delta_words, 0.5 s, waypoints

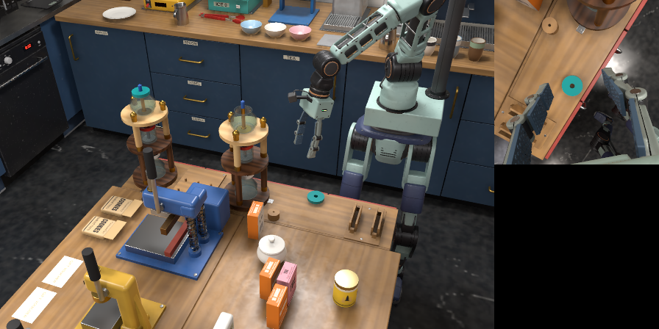R 160 953 1361, -19 98 -8, -41 0 91, 74. Base. Camera 1172, -2 60 80, 100 3 0

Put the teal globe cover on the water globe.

R right 49 down 160 near 13 tipaway 2 tipright 4
